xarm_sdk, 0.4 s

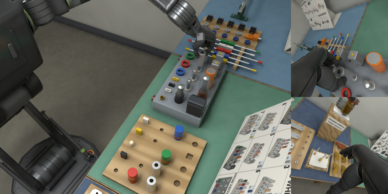R 443 -352 248, 0 0 -100, 98 -19 0, 96, tips 15 -12 123, 21 106 124, 4 106 125, -13 107 122, -28 104 102. L 530 514 129, -2 2 -100, -57 -82 -1, 12, tips 16 -27 124, 16 -63 125, 6 -45 63, -10 -43 56, -22 -42 51. Base. Camera 773 -259 807, -35 54 -77, 84 54 -1
right.set_servo_cartesian([443.3, -351.9, 247.8, 180.0, -0.1, 78.8])
right.set_gripper_position(850)
right.move_thumb(15.0, -12.0, 123.1)
right.move_index(21.1, 105.6, 124.2)
right.move_middle(3.9, 106.2, 125.3)
right.move_ring(-12.6, 106.7, 121.6)
right.move_little(-28.2, 104.4, 102.2)
left.set_servo_cartesian([530.5, 514.1, 128.6, -179.6, 1.4, -35.0])
left.set_gripper_position(103)
left.move_thumb(15.7, -27.3, 123.9)
left.move_index(16.1, -63.1, 125.1)
left.move_middle(6.2, -44.8, 62.7)
left.move_ring(-10.3, -42.9, 56.0)
left.move_little(-21.9, -42.2, 50.7)
base.move(0.0, 0.0, 0.0)

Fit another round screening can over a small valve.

right.set_servo_cartesian([443.2, -351.8, 247.9, 179.9, -0.2, 78.8])
left.set_servo_cartesian([530.0, 514.0, 118.2, -179.7, 1.5, -35.0])
left.set_gripper_position(0)
left.move_thumb(18.5, -49.3, 116.9)
left.move_index(19.1, -41.7, 117.2)
left.move_middle(6.2, -44.9, 62.7)
left.move_ring(-10.7, -42.5, 55.6)
left.move_little(-21.5, -42.2, 50.6)
